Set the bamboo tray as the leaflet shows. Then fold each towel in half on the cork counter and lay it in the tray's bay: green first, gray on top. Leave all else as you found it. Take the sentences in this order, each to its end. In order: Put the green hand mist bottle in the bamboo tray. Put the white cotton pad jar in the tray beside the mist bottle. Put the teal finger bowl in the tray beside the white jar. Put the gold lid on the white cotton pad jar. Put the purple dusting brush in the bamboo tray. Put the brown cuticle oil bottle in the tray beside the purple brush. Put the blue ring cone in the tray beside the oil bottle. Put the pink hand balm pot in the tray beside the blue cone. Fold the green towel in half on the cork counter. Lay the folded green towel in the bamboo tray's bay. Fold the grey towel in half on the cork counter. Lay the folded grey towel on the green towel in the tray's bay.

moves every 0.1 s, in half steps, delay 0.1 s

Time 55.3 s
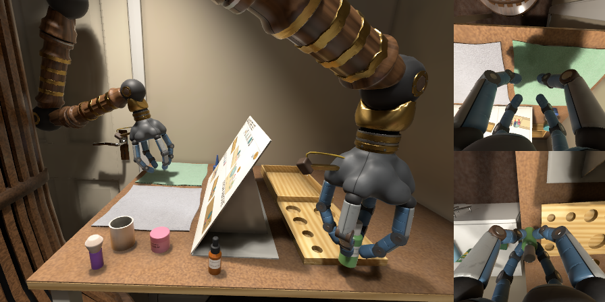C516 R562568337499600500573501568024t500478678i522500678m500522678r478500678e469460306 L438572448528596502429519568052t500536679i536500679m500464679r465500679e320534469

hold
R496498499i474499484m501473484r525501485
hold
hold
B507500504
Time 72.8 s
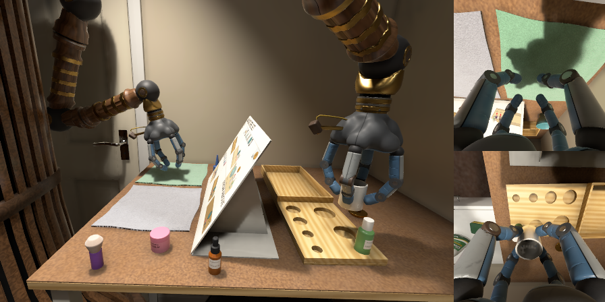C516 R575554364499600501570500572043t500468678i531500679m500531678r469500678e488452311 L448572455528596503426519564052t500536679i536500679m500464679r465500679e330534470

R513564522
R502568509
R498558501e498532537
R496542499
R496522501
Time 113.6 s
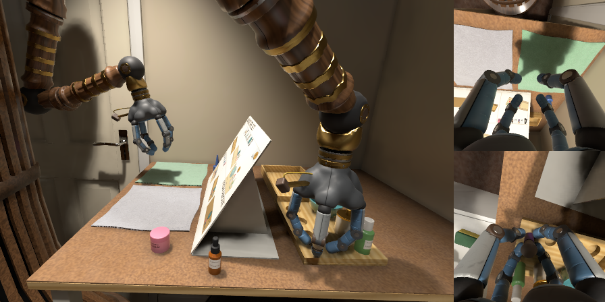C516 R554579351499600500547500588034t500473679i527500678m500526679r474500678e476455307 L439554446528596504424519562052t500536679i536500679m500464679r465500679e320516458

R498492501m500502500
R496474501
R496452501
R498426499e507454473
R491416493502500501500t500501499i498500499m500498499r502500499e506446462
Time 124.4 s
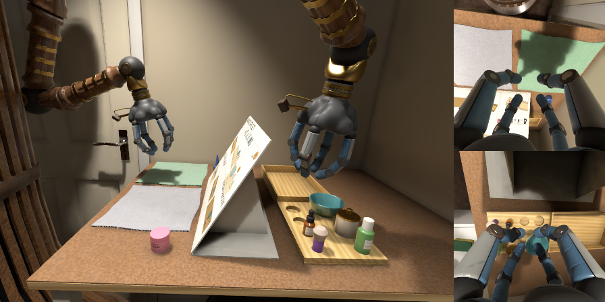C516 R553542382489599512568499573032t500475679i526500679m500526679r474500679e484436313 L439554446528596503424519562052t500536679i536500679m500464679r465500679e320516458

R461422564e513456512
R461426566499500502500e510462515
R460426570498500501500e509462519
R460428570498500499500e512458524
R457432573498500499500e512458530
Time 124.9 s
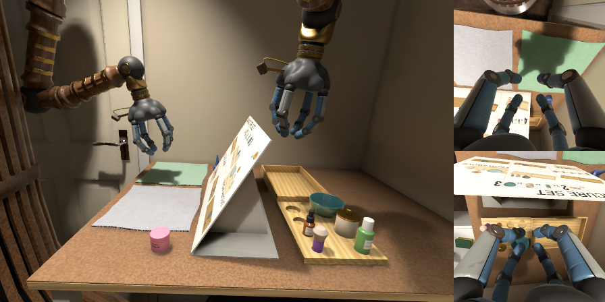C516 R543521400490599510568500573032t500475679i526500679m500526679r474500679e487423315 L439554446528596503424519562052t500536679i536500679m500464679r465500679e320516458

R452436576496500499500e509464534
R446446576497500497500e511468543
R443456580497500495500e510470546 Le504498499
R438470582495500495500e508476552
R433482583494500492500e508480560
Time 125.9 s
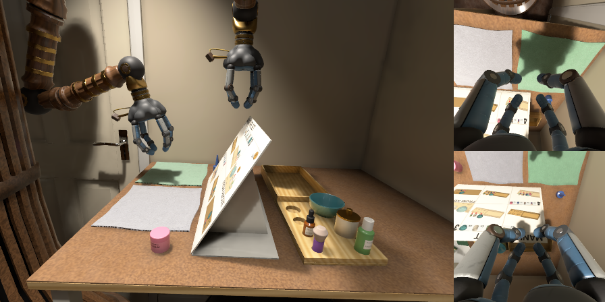C516 R512512441502600499569499573032t500475679i526500679m500526679r474500679e490410341 L439554446528596503424520562052t500536679i536500679m500464679r465500679e320516458

R446558568497500495500
R453568566499500498500
R462572562e484548572
R467576559e480550571
R472580557502500501500e475558566
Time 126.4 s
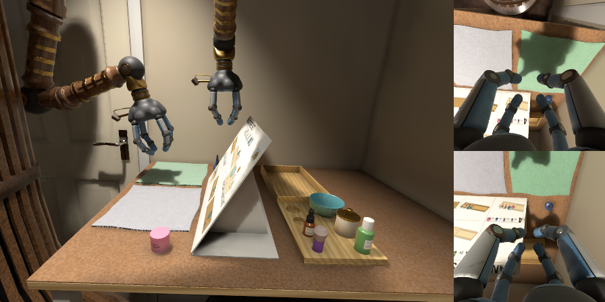C516 R498532462505600496569499573032t500475679i526500679m500526679r474500679e486424367 L439554446528596503424519562052t500536679i536500679m500464679r465500679e320516458

R477584552503500503500e472562563
R482586549505500504500
R485586546505500504500
R489580540505500504500
R491560531e468544541
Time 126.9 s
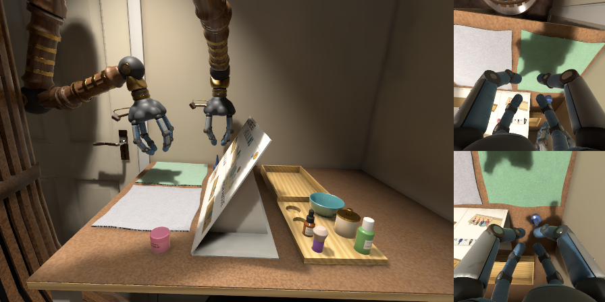C516 R493556476500600498569501572032t500475679i526500679m500526679r474500679e476442383 L439554446528596503424520562052t500536679i536500679m500464679r465500679e320516458

R495538519504500501500e478526527
R498516508
hold
hold
hold
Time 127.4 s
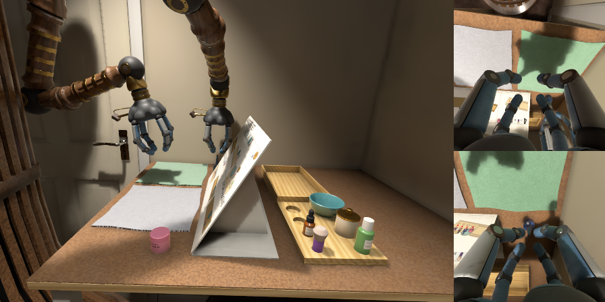C516 R493562479500600499569501572032t500475679i526500679m500526679r474500679e473445387 L439554446528596503424520562052t500536679i536500679m500464679r465500679e320516458

hold
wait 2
R499500496
hold
R499498496
hold
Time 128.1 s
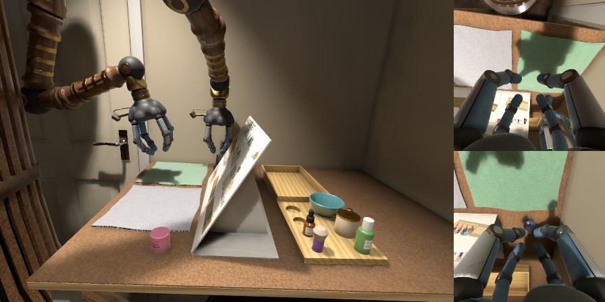C516 R493562478500600500569500572032t500475679i526500679m500526679r474500679e473446387 L439554446528596503424520562052t500536679i536500679m500464679r465500679e320516458

hold
R497520497
R497542497
R497552497
R497550497t500503500i497500500m500497500r503500500
R497540497t500505500i495500500m500495500r505500500e479524517
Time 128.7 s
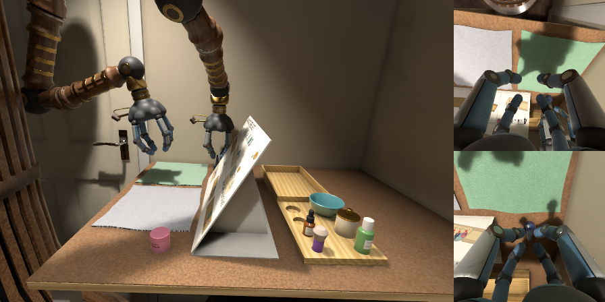C516 R493570478499600499569501572032t500475679i526500679m500526679r474500679e470451389 L439554446528596503424520562052t500536679i536500679m500464679r465500679e320516458

R497528497t500505500i494500500m500495500e484514514
R499512498t500505500i494500500m500494500r505500500
Rt500505500i494500500m500494500r505500500
Rt500505500i494500500m500494500r505500500
Rt500505500i494500500m500494500r506500500
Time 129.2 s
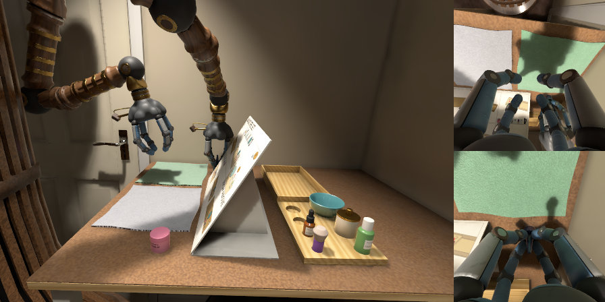C516 R493577478500600500569500572016t500483679i518500680m500518679r481500679e467455391 L439554446528596503424520562052t500536679i536500679m500464679r465500679e320516458

Rt500505500i493500499m500494499r506500500
Rt500500499i499500499m500499499r503500500
Rt500508495i487500493m500488493r511500493
Rt500515491i477500486m500478486r521500486
R499494498r520500487
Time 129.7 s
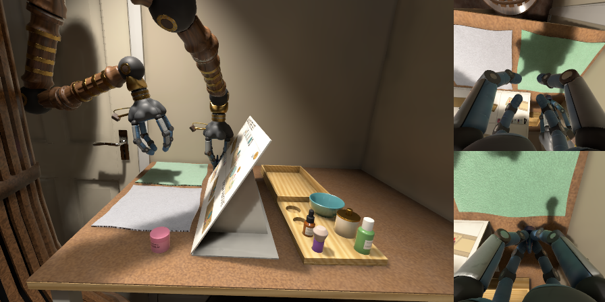C516 R493577478500600500569500572012t500484679i516500680m500516680r485500680e467455391 L439554446528596503424520562052t500536679i536500679m500464679r465500679e320516458

R499474498t500513492i479500487r519500488
R499450496
R502422486
R507402475t500514492i478500486m500478487r520500487e545440457
R514396464t500515491i475500484m500476485r523500485e546432453
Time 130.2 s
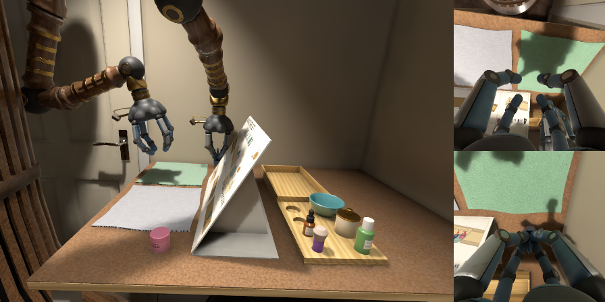C516 R493567477500600500569500572009t500486678i515500679m500515679r486500679e472449386 L439554446528596503424520562052t500536679i536500679m500464679r465500679e320516458

R514398456498502501500t500517490i473500482m500473483r525500483e541432451
R515398454t500518489i471500481m500472482r526500482
R517398453
R520400452e527442449
R522400450497502503500e522440452
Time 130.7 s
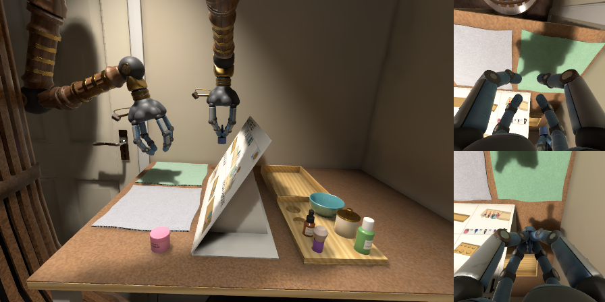C516 R498539466501600500570500572009t500486678i514500679m500514679r486500678e484430370 L439554446528596503424520562052t500536679i536500679m500464679r465500679e320516458

R527402447e518444451
R532408445e514448448
R541412443498502501500e511452447
R546416440e508456448
R553424438e505458452
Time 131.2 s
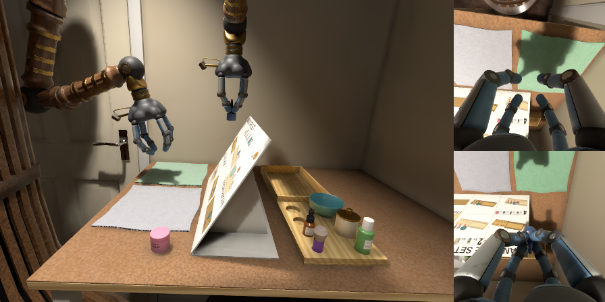C516 R507513452500600499571501571009t500486678i514500679m500514679r486500678e489414354 L439554446528596503424520562052t500536679i536500679m500464679r465500679e320516458

R559432436499502502500
R565452429
R567474423499502502500e501492452
R566504419499502502500e500510454
R560532419499502504500e499526460
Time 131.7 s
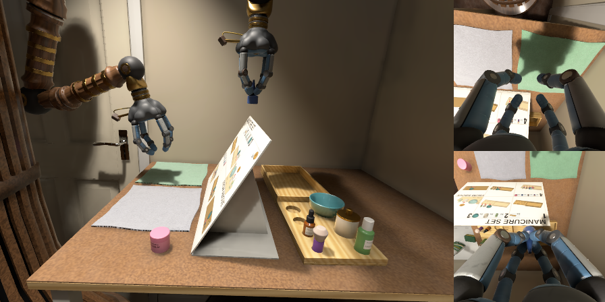C516 R524499434499600498572502570009t500486678i514500679m500514679r486500678e490406339 L439554446528596503424520562052t500536679i536500679m500464679r465500679e320516458

R552554423501502504500e498536464
R547564428501502502500e498542470
R542572433499502502500e497546481
R536578437499502502500e497552489
R535580441499502502500e494554492
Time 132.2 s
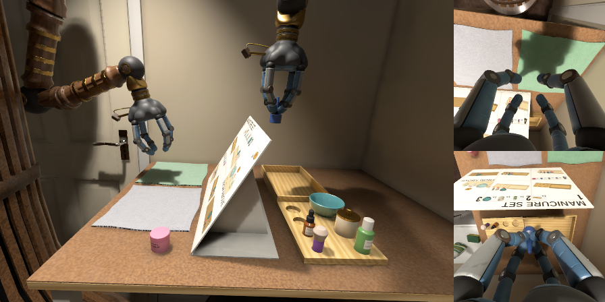C516 R541516412494600499573505568009t500486678i514500679m500514679r486500678e489419328 L439554446528596503424520562052t500536679i536500679m500464679r465500679e320516458

R533582441499502502500e491556493
R533584441501502502500e490558497
R533582441e493556504
R533582441500502500500e492556512
R533582441499502502500e489560524
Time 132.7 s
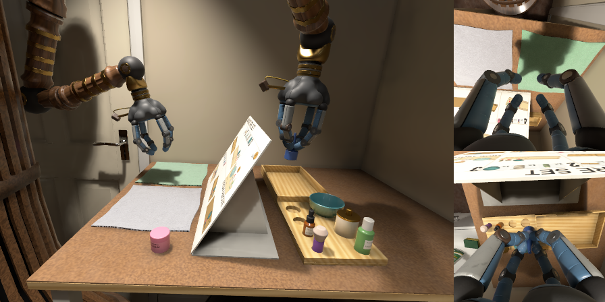C516 R550537397491600500573507567009t500486678i514500679m500514679r486500678e488431327 L439554446528596503424520562052t500536679i536500679m500464679r465500679e320516458

R531582440e490560530
R524582442e485556525
R503578453499502487500e487542486
R481568464499502481500
R473550478500500484500
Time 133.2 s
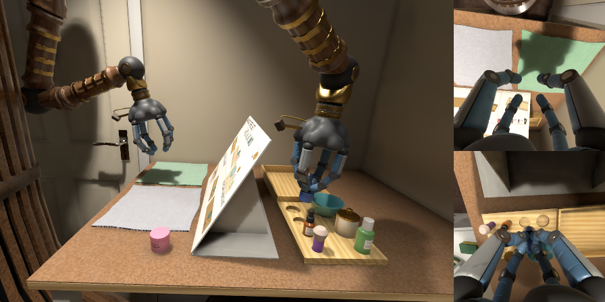C516 R557561381492600500575507566009t500486678i514500679m500514679r486500678e484445329 L439554446528596503424520562052t500536679i536500679m500464679r465500679e320516458

R477536492501500490500
R488518499
hold
Ri471500480m501473482r526499482
hold
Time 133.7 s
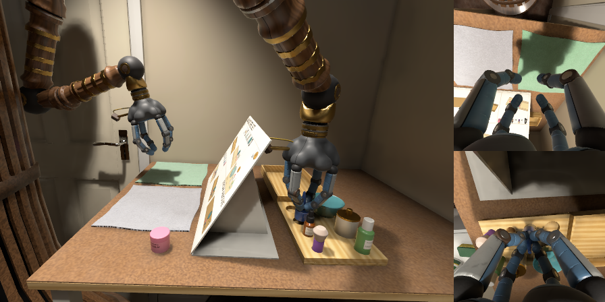C516 R554570378499600500575500566009t500486678i514500679m500514679r486500678e482449321 L439554446528596503424519562052t500536679i536500679m500464679r465500679e320516458

hold
hold
hold
hold
hold
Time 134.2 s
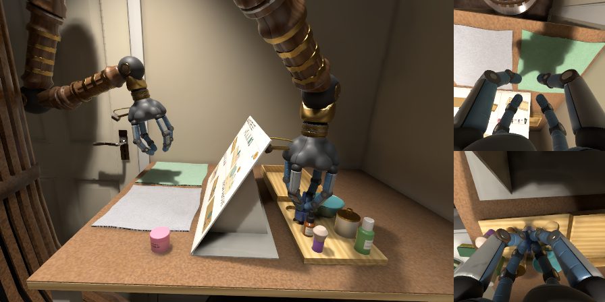C516 R554570378499600500575500566009t500486678i514500679m500514679r486500678e482449321 L439554446528596503424519562052t500536679i536500679m500464679r465500679e320516458

R497498503
R496502505
R495506503
R496506501
R498506501
R498508501
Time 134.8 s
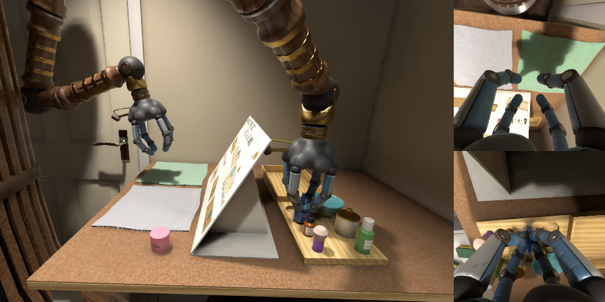C516 R553571379499600500575501566009t500486678i514500679m500514679r486500678e482450322 L439554446528596503424519562052t500536679i536500679m500464679r465500679e320516458

R498508501
R498506501
R498506501
R496508501
R496506501501500498500
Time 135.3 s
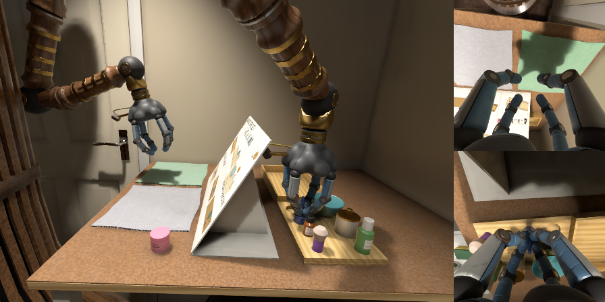C516 R554574379499600500575500566009t500486678i514500679m500514679r486500678e481452324 L439554446528596503424519562052t500536679i536500679m500464679r465500679e320516458

hold
hold
hold
R498498499t500509495i484500491m501486492r514499492
R498498499500498500500t500500501i499500500m500499500r501500500
